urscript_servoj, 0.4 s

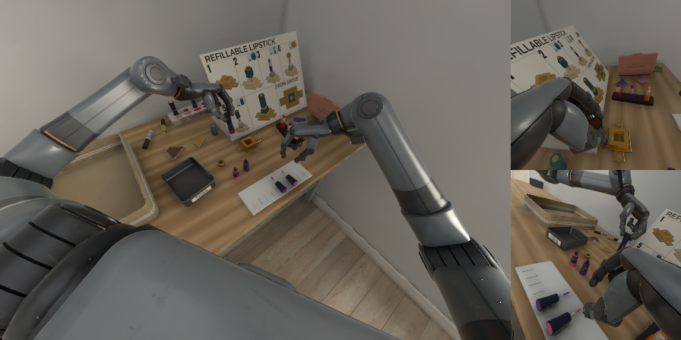R joints 44 28 -31 104 91 -83 -21, 480 51 90, -29 21 -94, 3 98 21, 14, tips 17 25 123, 25 67 124, 6 44 75, -13 40 67. L joints -2 76 8 105 -78 53 -172, 523 287 147, 4 -50 -87, -99 11 -11, 14, tips 17 -31 123, 25 -60 124, 6 -62 125, -14 -43 56. Torso joints 546. Base. Head 22 54. Camera 118 27 491, 55 22 -81, 37 -93 0
servoj([0.7662, 0.4821, -0.5350, 1.8108, 1.5881, -1.4498, -0.3747]) # right
rq_move(218) # right
set_thumb([0.017, 0.025, 0.123]) # right
set_index([0.025, 0.067, 0.124]) # right
set_middle([0.006, 0.044, 0.075]) # right
set_ring([-0.013, 0.040, 0.067]) # right
servoj([-0.0301, 1.3253, 0.1390, 1.8264, -1.3644, 0.9332, -3.0069]) # left
rq_move(219) # left
set_thumb([0.017, -0.031, 0.123]) # left
set_index([0.025, -0.060, 0.124]) # left
set_middle([0.006, -0.062, 0.125]) # left
set_ring([-0.014, -0.043, 0.056]) # left
set_torso([0.546])
set_base([0.000, 0.000, 0.0000])
set_head([0.3768, 0.9431])

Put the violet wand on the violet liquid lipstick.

servoj([0.6453, 0.5237, -0.5433, 2.0109, 1.5536, -1.4062, -0.7605]) # right
set_index([0.025, 0.067, 0.125]) # right
set_ring([-0.013, 0.040, 0.066]) # right
servoj([-0.2467, 1.2762, 0.3907, 1.7350, -1.4201, 0.8759, -2.9371]) # left
rq_move(254) # left
set_thumb([0.018, -0.047, 0.118]) # left
set_index([0.025, -0.054, 0.122]) # left
set_middle([0.006, -0.052, 0.121]) # left
set_ring([-0.013, -0.042, 0.056]) # left
set_base([0.000, 0.000, 0.0001])
set_head([0.3783, 0.9426])
